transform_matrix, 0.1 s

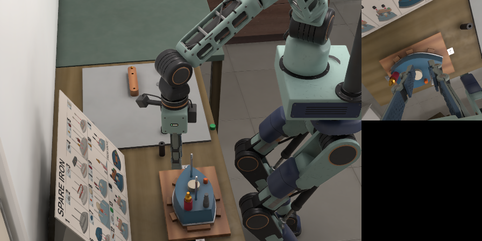R 416 370 933, -3 -1 -100, -4 -100 1, 32. Base. Camera 420 1419 1988, -1 -75 -66, -100 1 1
matrix: 0.999 -0.042 -0.026 0.416 -0.042 -0.999 -0.005 0.370 -0.026 0.006 -1.000 0.933; gripper: 0.032
base: 0.000 0.000 0.000

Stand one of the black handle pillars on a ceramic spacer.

matrix: 0.999 -0.033 -0.017 0.428 -0.034 -0.999 -0.006 0.324 -0.017 0.007 -1.000 0.913
